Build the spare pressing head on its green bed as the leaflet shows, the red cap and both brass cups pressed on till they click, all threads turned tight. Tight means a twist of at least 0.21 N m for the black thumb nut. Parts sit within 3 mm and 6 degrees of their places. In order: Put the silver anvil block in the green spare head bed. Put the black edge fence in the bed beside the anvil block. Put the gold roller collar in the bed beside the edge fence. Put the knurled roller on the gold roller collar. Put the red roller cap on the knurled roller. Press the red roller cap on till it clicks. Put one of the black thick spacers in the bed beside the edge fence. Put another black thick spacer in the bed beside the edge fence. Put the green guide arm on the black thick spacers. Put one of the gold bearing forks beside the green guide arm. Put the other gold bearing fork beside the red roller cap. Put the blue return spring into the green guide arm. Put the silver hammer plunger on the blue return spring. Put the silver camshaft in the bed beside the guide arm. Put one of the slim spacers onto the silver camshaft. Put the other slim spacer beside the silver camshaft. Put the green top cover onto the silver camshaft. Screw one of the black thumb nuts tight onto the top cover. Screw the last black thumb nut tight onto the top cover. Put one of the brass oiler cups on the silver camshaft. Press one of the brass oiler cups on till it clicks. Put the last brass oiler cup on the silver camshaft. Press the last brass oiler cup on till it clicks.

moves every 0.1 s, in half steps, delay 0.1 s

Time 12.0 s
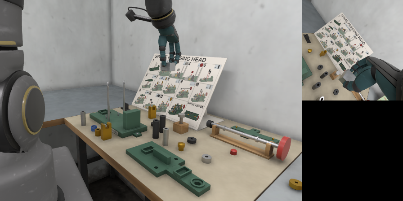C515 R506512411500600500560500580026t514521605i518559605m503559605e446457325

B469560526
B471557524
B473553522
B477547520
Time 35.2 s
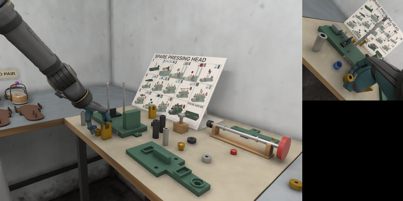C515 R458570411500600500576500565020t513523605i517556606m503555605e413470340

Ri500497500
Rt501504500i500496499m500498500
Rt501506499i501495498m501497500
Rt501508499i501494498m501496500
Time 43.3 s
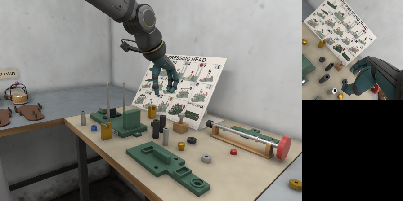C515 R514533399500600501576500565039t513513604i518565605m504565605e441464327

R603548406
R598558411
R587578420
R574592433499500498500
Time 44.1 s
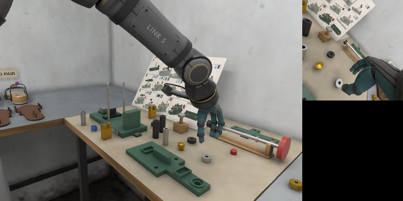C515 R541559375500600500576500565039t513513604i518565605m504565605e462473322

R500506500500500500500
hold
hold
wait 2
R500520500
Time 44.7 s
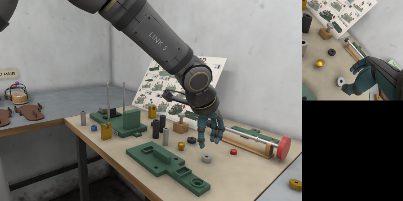C515 R541561375500600500576500565039t513513604i518565605m504565605e464474322

R500542500
R500554500
R500550500
R500536500
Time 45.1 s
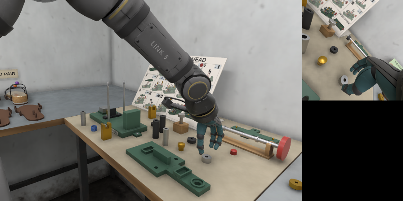C515 R541567375500600500576500565039t513513604i518565605m504565605e466476322

R500524500
hold
hold
hold
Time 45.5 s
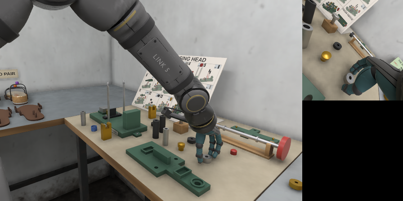C515 R541572375500600500576500565039t513513604i518565605m504565605e469479323

Rt501506500i500494500m500493500
Rt501510500i500490500m500489500
hold
hold
Rt500503500
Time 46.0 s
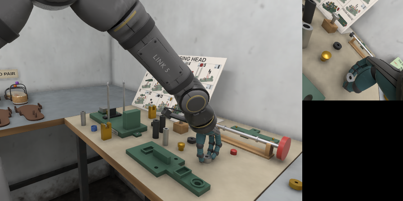C515 R541572375500600500576500565023t514521604i517557605m504556605e469479323

Rt500504500m500498500
Rt500506500i501498500m500497500
Rt500507500i501497500
Rt499508499m500496499
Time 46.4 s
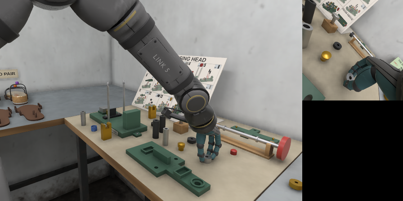C515 R541572375500600500576500565020t514523605i518556606m504555606e469479323

Ri500497499m500495498
Rt499507497i499497498m500494497
hold
hold
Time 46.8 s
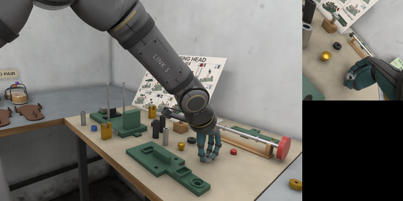C515 R541572375500600500576500565018t514524605i519555605m503555606e468479323

R500482500
R498460501
R492432507
R481414518
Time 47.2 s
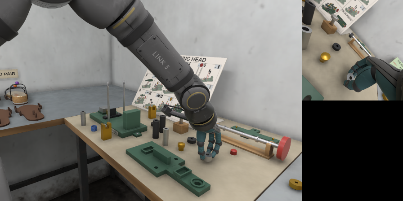C515 R541569375500600500576500565018t514524604i518555604m503554605e467477323

R461402537
R440400556
R422410572
R409424582
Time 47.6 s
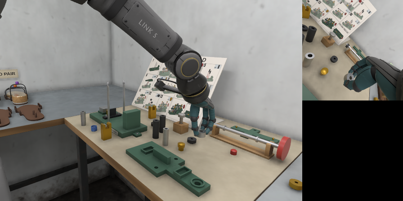C515 R535553380500600501576500565018t514524604i518555604m503554605e457470324

R403440588
R399448593
R398454595
R398456595
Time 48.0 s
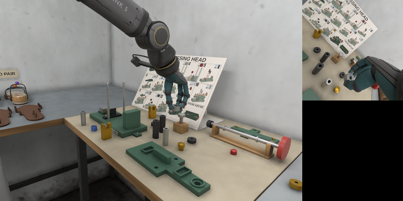C515 R515540398500600500576500565018t514524604i518555604m503554605e442466330

R397458594e448504531
R397458594
R397458594
R397458594
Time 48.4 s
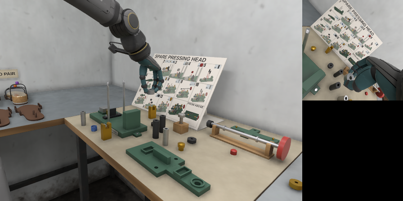C515 R499533413500600500576500565018t514524604i518555604m503554605e435466334

R397460594
R396466595
R397484596
R400508594
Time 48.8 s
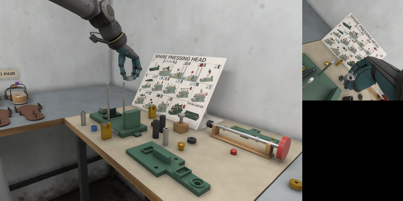C515 R477525433500600500576500565018t514524604i518555604m503554605e427472343

R410548584
R426582567
R450612546
R470622527
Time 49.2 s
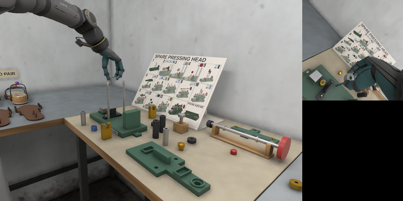C515 R463533446500600500576500565018t514524604i518555604m503554605e424480352

R488608512
R497580502
R502544499
hold
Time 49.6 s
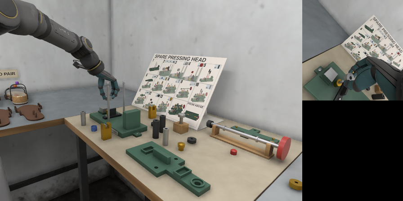C515 R459552450500600500576500565018t514524604i518555604m503554605e421487357

hold
hold
hold
R502500499496500500500
R502502499493500500500
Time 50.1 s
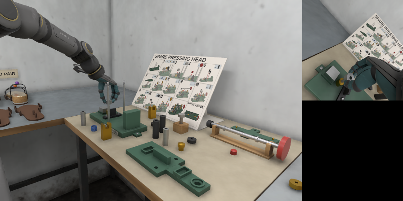C515 R459555450500600500576500565018t514524604i518555604m503554605e421488357

R502506499
R502506499497500499500
R500506500
R500506500
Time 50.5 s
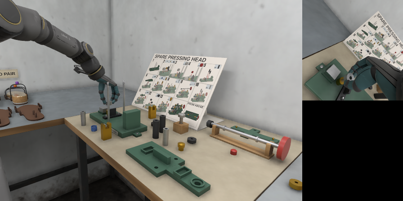C515 R459556450500600497576502565018t514524604i518555604m503554605e422490358

R502506499
R502506499
R501506497
R501508497
